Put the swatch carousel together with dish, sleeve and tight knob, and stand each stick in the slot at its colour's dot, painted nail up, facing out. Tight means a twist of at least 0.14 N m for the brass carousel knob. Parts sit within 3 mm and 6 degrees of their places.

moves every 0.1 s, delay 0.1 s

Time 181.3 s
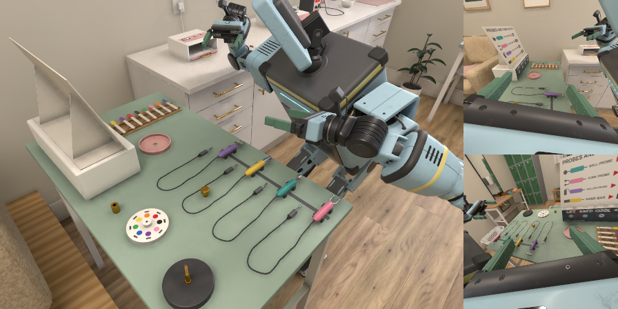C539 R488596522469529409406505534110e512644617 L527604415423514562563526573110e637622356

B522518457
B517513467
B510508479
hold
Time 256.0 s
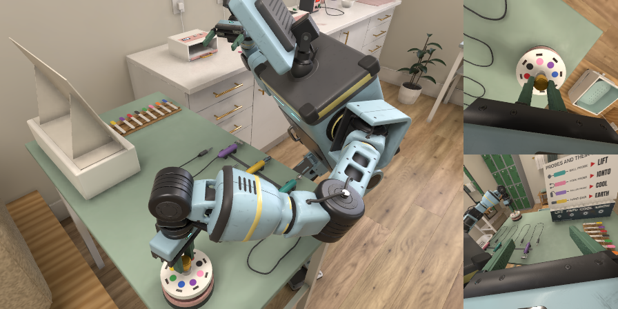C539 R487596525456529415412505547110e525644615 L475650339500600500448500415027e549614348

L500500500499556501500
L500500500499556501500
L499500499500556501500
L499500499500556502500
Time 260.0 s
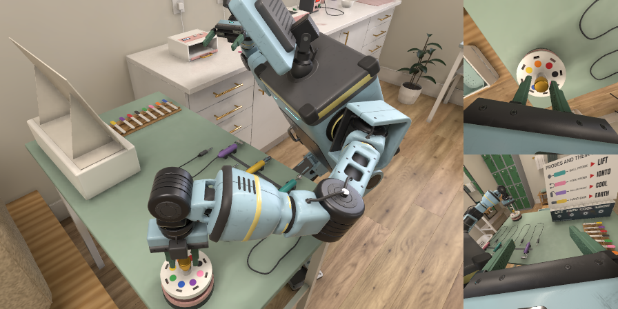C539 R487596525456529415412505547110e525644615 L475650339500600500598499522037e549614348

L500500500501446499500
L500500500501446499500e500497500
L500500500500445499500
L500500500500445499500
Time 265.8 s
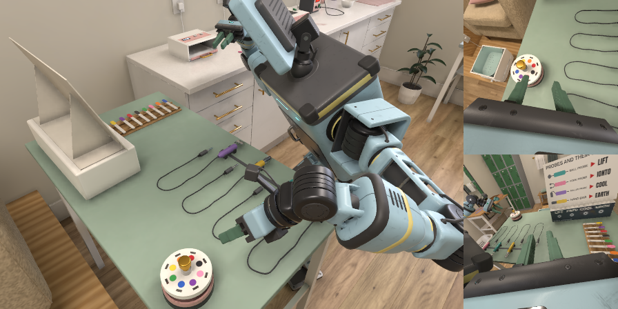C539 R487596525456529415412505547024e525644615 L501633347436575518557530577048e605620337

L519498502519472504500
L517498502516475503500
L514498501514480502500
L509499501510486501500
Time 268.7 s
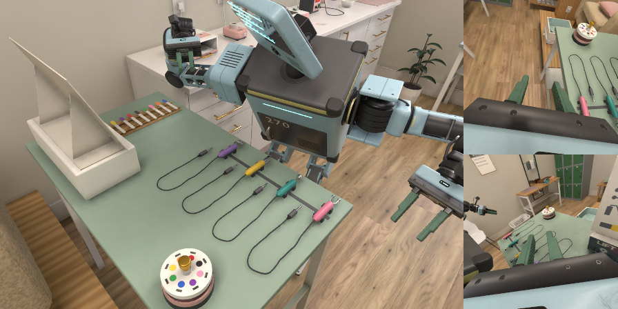C539 R465596473517529406402505483024e440644568 L592631348438566457444500583048e686620414

hold
hold
hold
hold
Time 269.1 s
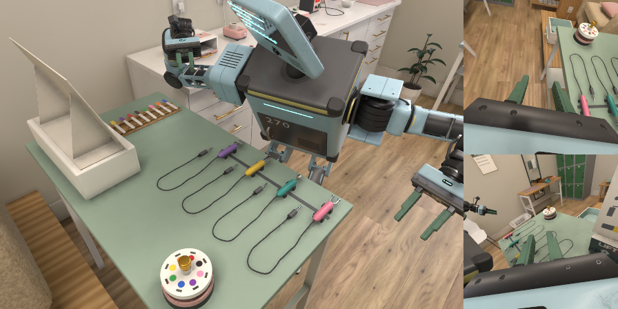C539 R465596472518529406402505483024e439644567 L594632348438566457443500582048e686620415

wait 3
R499500499501499500500
R498501498501498501500
R498501497501498501500e496501496
R497501497501497501500e496499494
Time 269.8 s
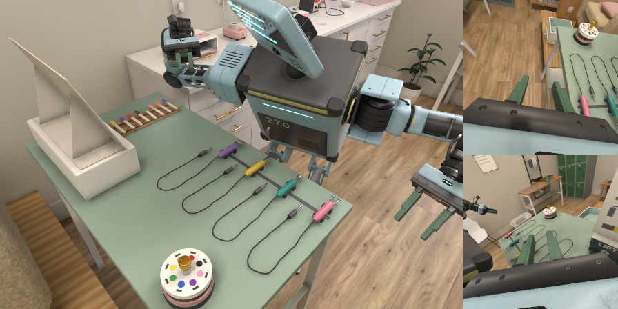C539 R465596472519530407402505481024e439643567 L594632349438566457443500582048e686620415

R497501496501497501500e496498494
R496502495502496502500e495498495
R495502495502496502500e495497494
R495502494502495502500e495497495
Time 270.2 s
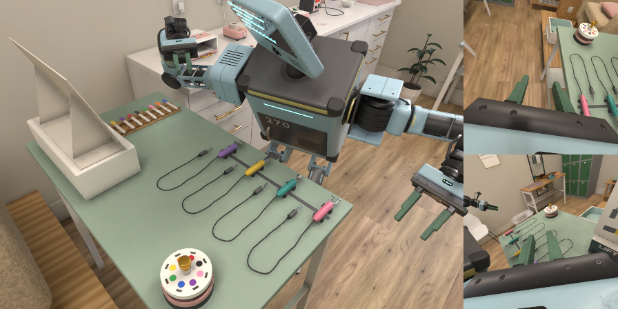C539 R463597470523532408403503477024e437643564 L594632349438566457443500582048e686620415

R495503494502495502500e495496493
R494504493503495503500e493496491
R494504492503494503500e493495491
R493505491504494503500e493494492
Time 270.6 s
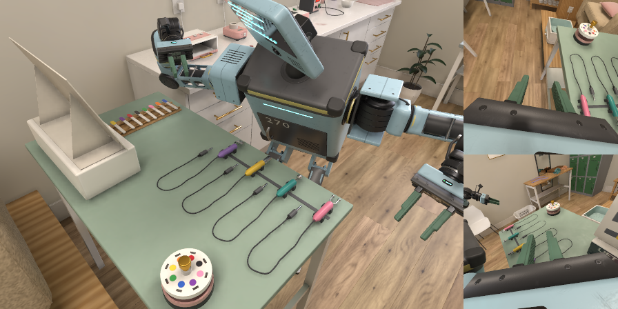C539 R461598468528536411405501470024e435641561 L594632349438566457443500582048e686620415

R492506491504494503500e494492493
R492507491504493504500e493493491
R492508491504493504500e494493493
R491508491504493504500e494492492
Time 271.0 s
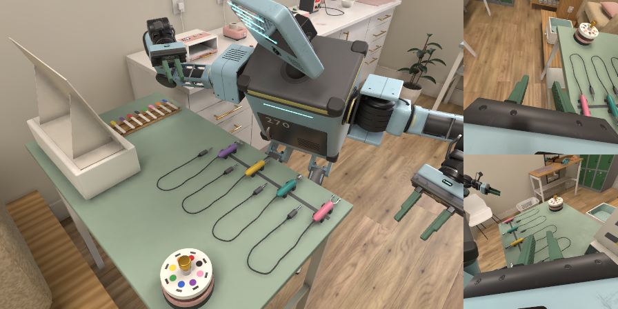C539 R458601464535543417408498461024e432638558 L594632349438566457443500582048e686620415

R489509491504493504500e494492491
R489510491504493505500e495490493
R488511491505493505500e495489494
R487512492505493505500e496487495
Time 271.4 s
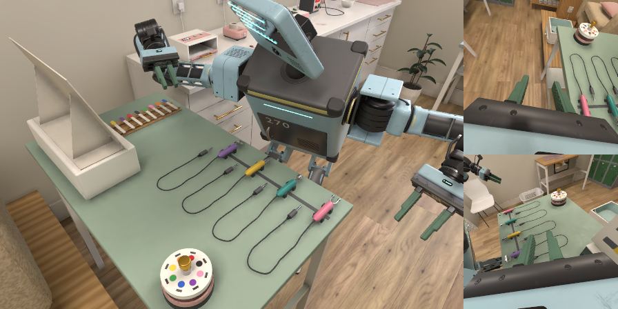C539 R453604460540550423413495451024e429635554 L594631348438566457443500582048e686620415

R486513494505493504500e496490494
R485514495505493504500e497489496
R483514496505494504500e498487498
R482515498505494504500e498488497
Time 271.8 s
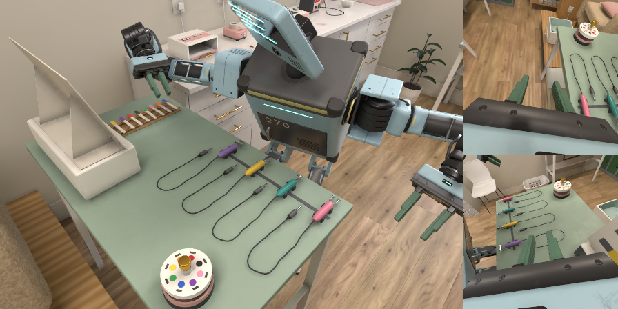C539 R447610457544558432419493442024e428630552 L594632349438566457443500582048e686620415

R481516500505494504500e499488499
R480515502505495504500e499487500
R479516504505495504500e500488501
R478516507505496503500
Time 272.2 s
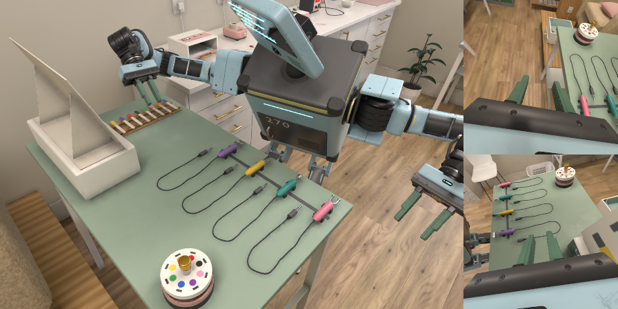C539 R438617457546566440424493435024e427624552 L594632348438566457443500582048e686620415

R477516509504496503500
R476517511504496502500e503490505
R476516514504497502500e505481509
R477516517504498502500e504489508
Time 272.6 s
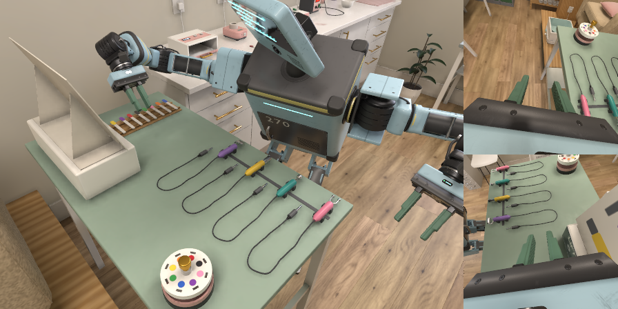C539 R428623460547571447429495430024e428621553 L594632348438566457443500582048e686620416

R477514519503498501500e503495507
R477516521503498500500e504495508
R477516522e504495508
R479516524502499500500e504497507
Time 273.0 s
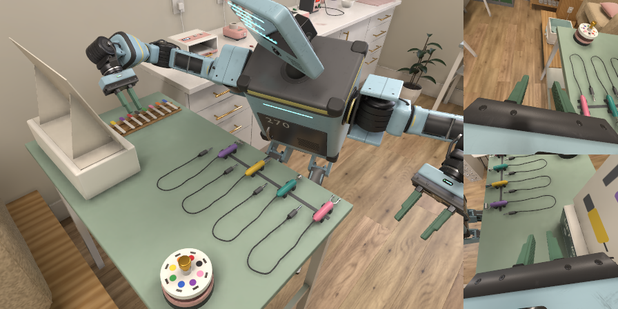C539 R418630469547574452431497428024e430616556 L593631348438566457443500582048e686620415

R480514525e505498509
R482515526501499499500e505497508
R483514527e506496509
R485515527501500499500e506498509
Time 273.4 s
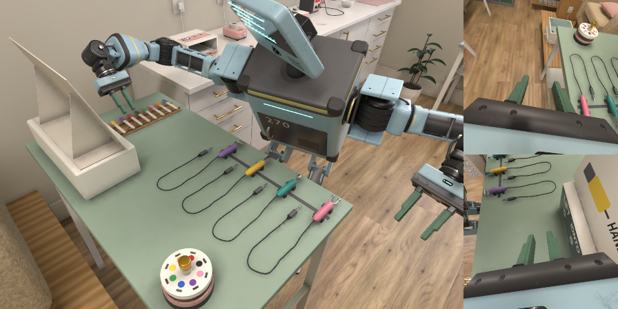C539 R409636480548574453432498427024e432615560 L594631348438566457443500582048e686620415

R487513526500500499500e505500508
R488513526e505502508
R490513526500500499500e504502507
R491512525500500498500e505502507
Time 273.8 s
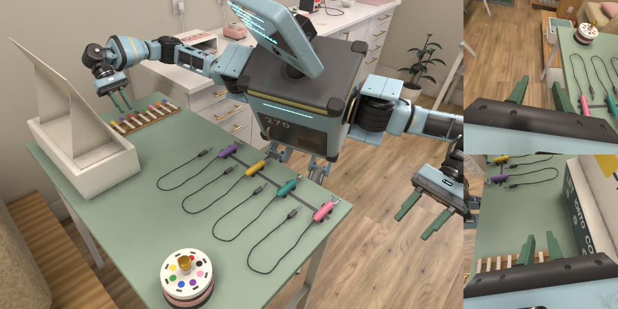C539 R403642491549573453432499427024e435615564 L594632349438566457443500582048e686620415

R493512523499501498500e506503508
R494511521499501499500e506503508
R495510520499500499500e503502505
R496509518499500499500e502502504
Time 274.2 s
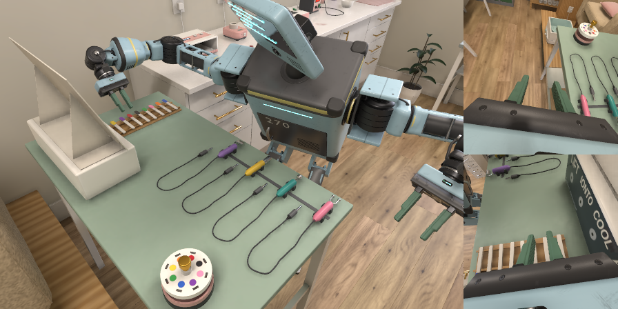C539 R400648501550572451431500428024e437616567 L594632349438566457443500582048e686621415

R497509516499500499500e504502505
R498507514499501499500e502503504
R498506512
R499505510500500499500
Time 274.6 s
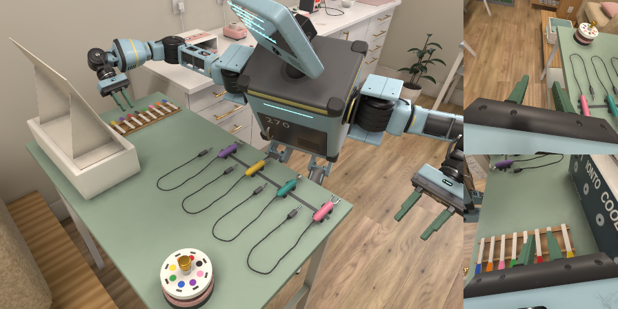C539 R398651509551570450430500428024e438617569 L594631349438566457443500582048e686620415

R499504507500500499500
R500503505
R500502503
hold
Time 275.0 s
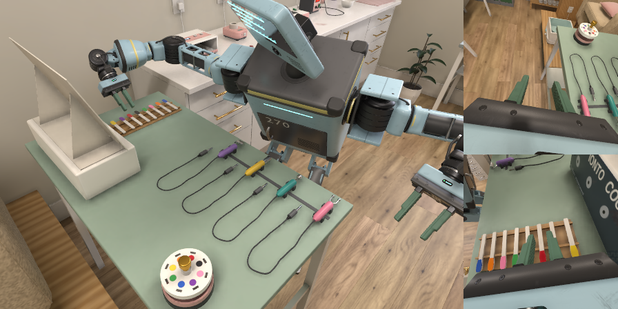C539 R398653512552569450430500428024e439617570 L594632348438566457443500582048e686620415

hold
R500510500
R500519500
R500518500
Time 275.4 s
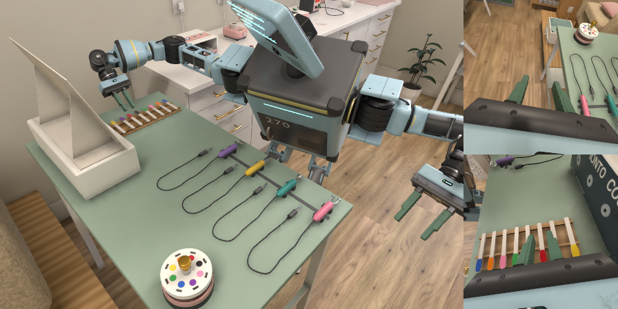C539 R398655512552569450430500428024e439617570 L594632348438566457443500582048e686620415

R500513500
R500507500499500500500
hold
hold
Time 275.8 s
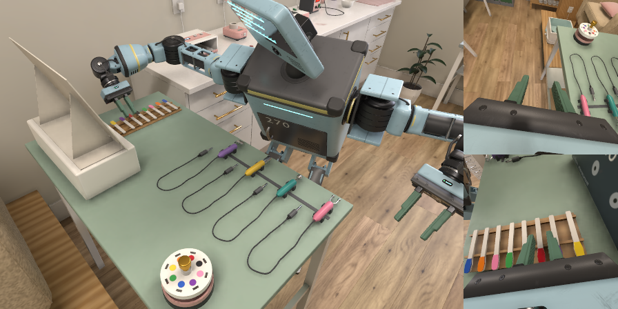C539 R398661512552569449430500428024e439617570 L594632348438566457443500582048e686620415

hold
hold
R504504500501502500500e504503505
R508507500501504500500e509501510
R507508500
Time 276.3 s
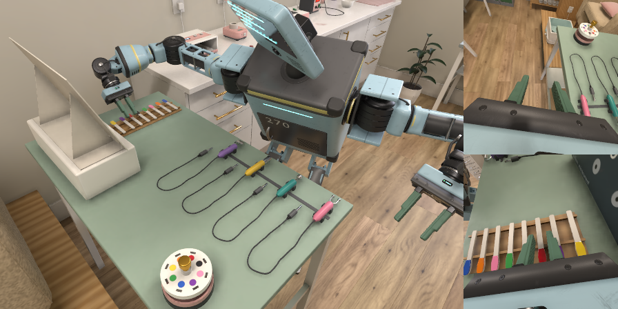C539 R399662512551569449429500430024e439618571 L593632348438566457443500582048e686620415

R503509500
R501509499500501499500
R500508499
R500504500
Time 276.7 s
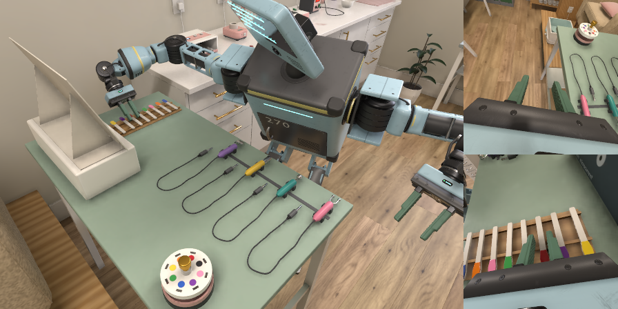C539 R400666512550569448427501431024e441618573 L593632348438566457443500582048e686620415

hold
hold
R500500500500500500476
hold
hold
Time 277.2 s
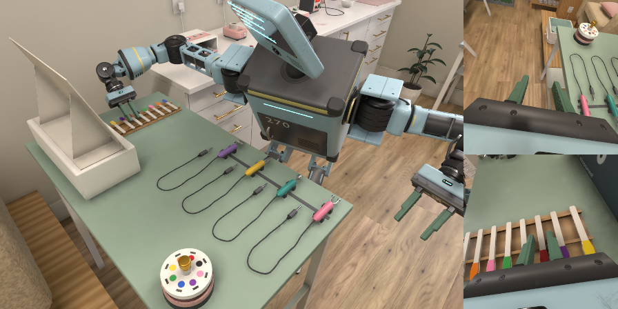C539 R400666512550569447427501432019e441618572 L594632348438566457443500582048e686620415

hold
hold
hold
R500489500
R502478496500500501500
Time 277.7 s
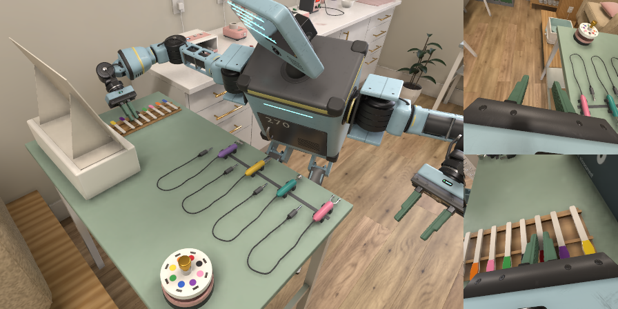C539 R400666512550569447427501432011e441618572 L594632349438566457443500582048e686620415

R510476481500501503500
R519479464499503504500
R526483451499504504500
R529485446498505505500
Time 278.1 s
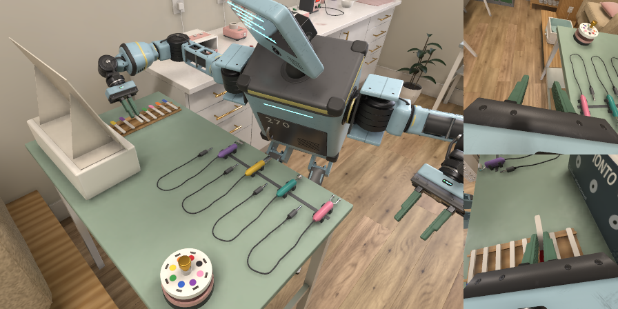C539 R406656502546571446425497434011e443616574 L594632349438566457443500582048e686620415

R530486443498505506500e497502497
R530487443497503507500
R530487442495498511500
R530488443493492516500
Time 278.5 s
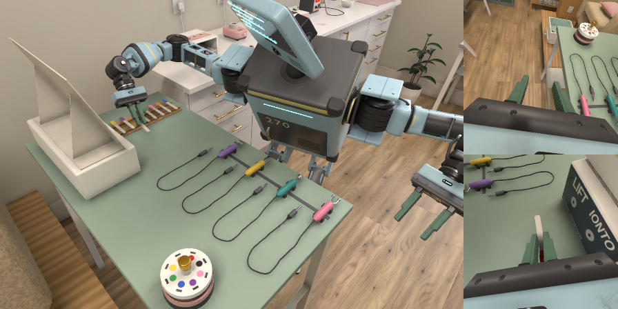C539 R419651477536573442423488437011e441616573 L594632349438566457443500582048e686620415

R530487442491486521500
R530488442489482524500
R530488442489480526500
R530489443490479526500
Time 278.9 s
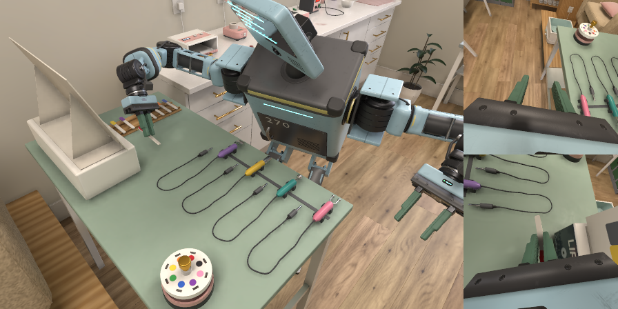C539 R432646452525575439447458426011e432619561 L594632348438566457443500582048e686620415

R530489442491479527500
R530490442492480527500e478510435
R530489442493480527500e484503429
R530489443494480527500
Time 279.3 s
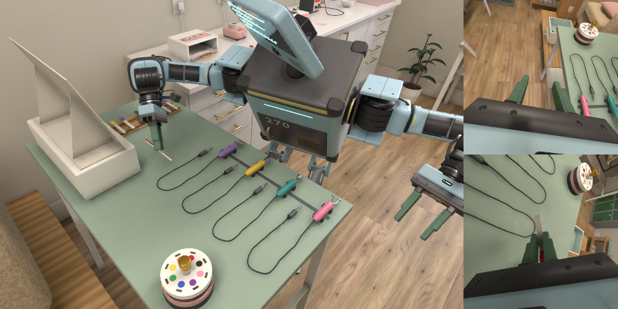C539 R445641427515576436493437423011e422625536 L593632348438566457443500582048e686620415

R530491443495480527500
R530492442496480528500
R530492442498480528500
R530492442499480528500e517485432
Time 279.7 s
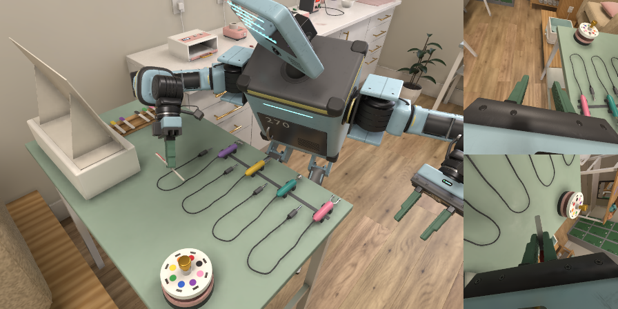C539 R458637402504575434541439432011e421624504 L593632349438566457443500582048e686620415

R529493443499480528500
R529493443500479528500
R529494443501480528500
R528495444502481528500
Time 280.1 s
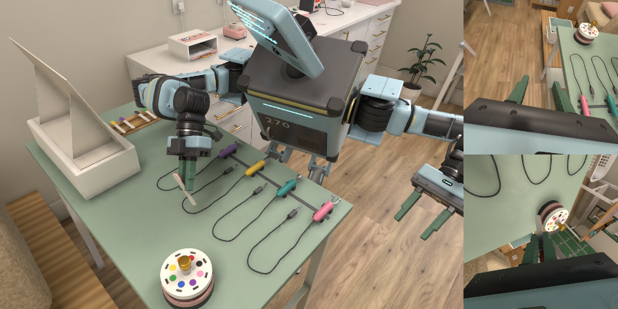C539 R471634377493574434580464452011e431617476 L594632349438566457443500582048e686620415

R522498448502483524500
R513501454502486518500
R502506461502490512500
R495511469501493507500
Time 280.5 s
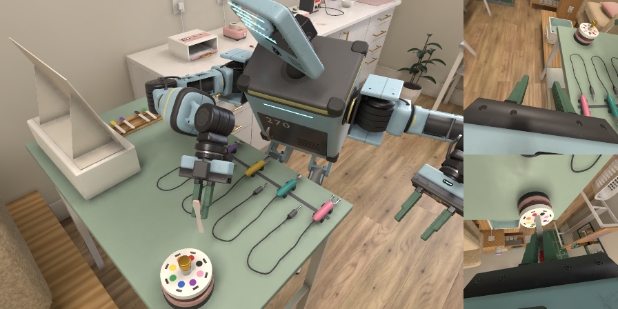C539 R480633356485573433596494472011e447611457 L594632348438566457443500582048e686620415

R493514482500496503500
R495514493500499501500
R497508499
hold
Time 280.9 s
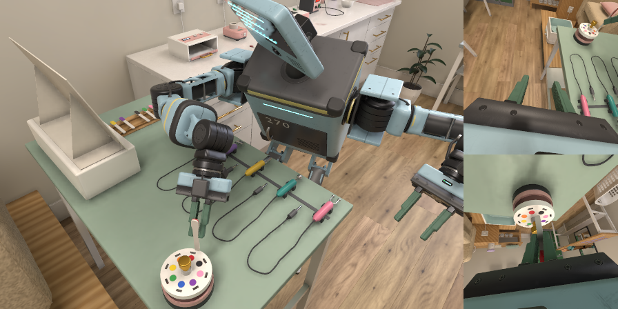C539 R478638349484572433597499477011e452613452 L593632349438566457443500582048e686620415

hold
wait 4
R497504502
R494508503501501500500
R493510503501502500500
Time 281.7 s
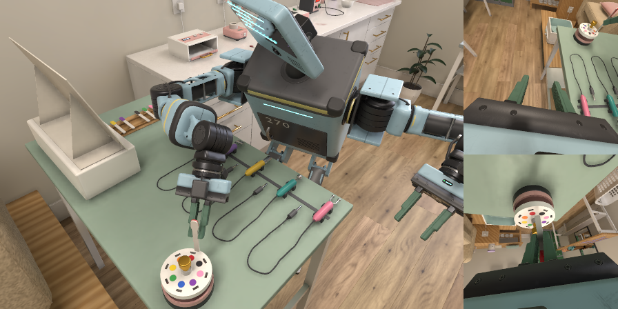C539 R478639350484572433597499476011e451613453 L594632348438566457443500582048e686620415

R494509502
R497508502
R499507501
hold
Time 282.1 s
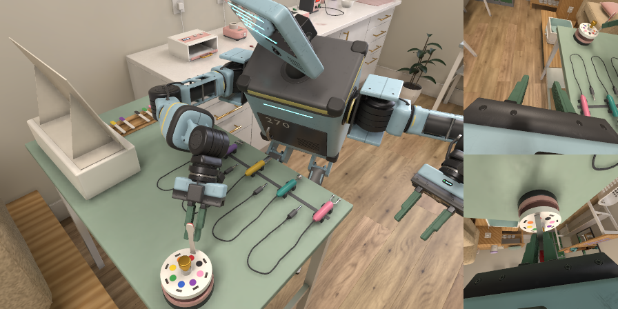C539 R475643351483573434597499475011e450615454 L594632348438566457443500582048e686620415

hold
R500500500
hold
R500501500
R500507500
R500513500
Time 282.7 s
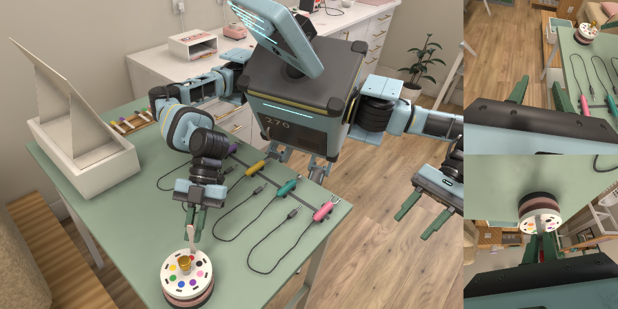C539 R475644351483573434597499475011e450616454 L594632349438566457443500582048e686620415

R500516500
R500515500
R500511500
R499508500500499500500
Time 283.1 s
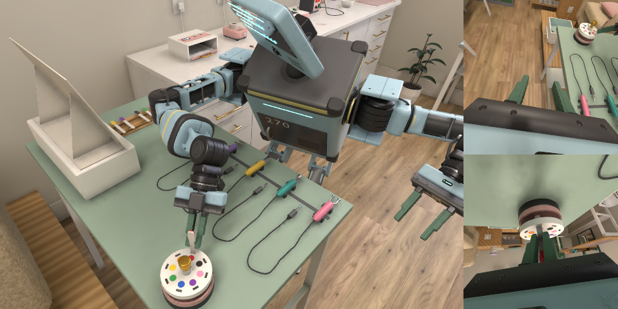C539 R475650351483573434597500475011e449619454 L594632348438566457443500582048e686620415

R497504501500493500500
R494502501500486500500
R493500501500482500500
R492500501500481500500
